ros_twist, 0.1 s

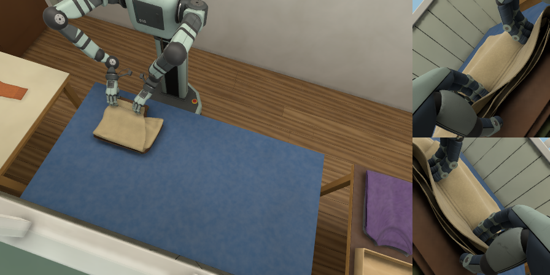R 452 -93 49, 29 13 -95, 92 23 32, 29, tips 13 18 104, 18 60 105, 4 59 105, -11 60 102. L 449 30 49, 29 -13 -95, -92 25 -31, 30, tips 13 -17 104, 18 -60 105, 4 -59 105, -11 -59 102. Base. Camera 1014 499 1175, -42 -6 -91, -30 95 7

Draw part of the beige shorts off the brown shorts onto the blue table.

right_twist: {linear: {x: 0.008, y: 0.005, z: -0.002}, angular: {x: 0.00, y: 0.00, z: 0.00}}
right_gripper: {position: 0.021}
right_thumb: {thumb_x: -0.001, thumb_y: 0.011, thumb_z: 0.000}
right_index: {index_x: 0.000, index_y: -0.025, index_z: 0.000}
right_middle: {middle_x: 0.000, middle_y: -0.015, middle_z: 0.000}
right_ring: {ring_x: 0.000, ring_y: -0.015, ring_z: 0.000}
left_twist: {linear: {x: 0.014, y: 0.009, z: -0.001}, angular: {x: 0.00, y: 0.00, z: 0.00}}
left_gripper: {position: 0.023}
left_thumb: {thumb_x: -0.001, thumb_y: -0.012, thumb_z: 0.000}
left_index: {index_x: 0.000, index_y: 0.021, index_z: 0.000}
left_middle: {middle_x: 0.000, middle_y: 0.015, middle_z: 0.000}
left_ring: {ring_x: 0.000, ring_y: 0.017, ring_z: -0.002}
cmd_vel: {linear: {x: 0.000, y: 0.000}, angular: {z: 0.00}}
